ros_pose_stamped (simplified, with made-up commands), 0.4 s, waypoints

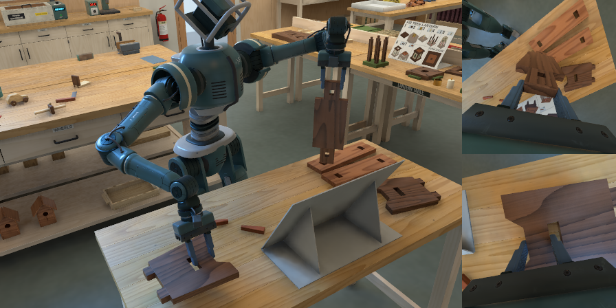R 472 -510 926, 36 -10 -93, -26 -97 0, 44. L 453 195 1237, 2 -4 -100, 90 43 0, 56. Base. Camera 1148 -1084 1726, -61 64 -47, 74 67 -4
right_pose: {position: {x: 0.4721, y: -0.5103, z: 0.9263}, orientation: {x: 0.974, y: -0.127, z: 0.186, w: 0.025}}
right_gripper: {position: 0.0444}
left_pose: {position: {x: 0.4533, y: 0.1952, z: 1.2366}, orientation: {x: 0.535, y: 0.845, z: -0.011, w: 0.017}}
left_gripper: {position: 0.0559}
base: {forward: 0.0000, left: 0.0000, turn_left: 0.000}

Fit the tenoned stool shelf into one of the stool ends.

right_pose: {position: {x: 0.4484, y: -0.3682, z: 0.9490}, orientation: {x: 0.974, y: -0.128, z: 0.186, w: 0.027}}
right_gripper: {position: 0.0344}
left_pose: {position: {x: 0.4528, y: 0.1954, z: 1.2379}, orientation: {x: 0.535, y: 0.845, z: -0.011, w: 0.016}}
left_gripper: {position: 0.0499}
